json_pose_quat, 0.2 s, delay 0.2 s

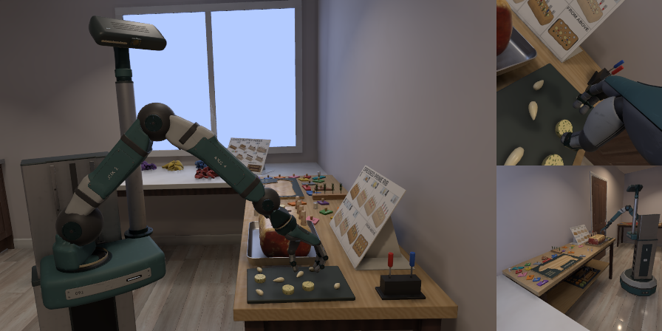R 318 553 74, 0 0 -100, 44 90 0, 45, tips 15 17 124, 24 77 125, 6 77 125. Base. Camera 1061 -60 559, -85 49 -19, 51 86 -3
{"arm": {"position": [0.318, 0.553, 0.074], "rotation": [0.001, -0.228, -0.974, 0.002], "gripper": 0.045, "thumb": [0.015, 0.017, 0.124], "index": [0.024, 0.077, 0.125], "middle": [0.006, 0.077, 0.125]}, "base": [0.000, 0.000, 0.000]}

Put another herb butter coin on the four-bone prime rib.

{"arm": {"position": [0.326, 0.549, 0.070], "rotation": [0.000, -0.235, -0.972, 0.001]}}
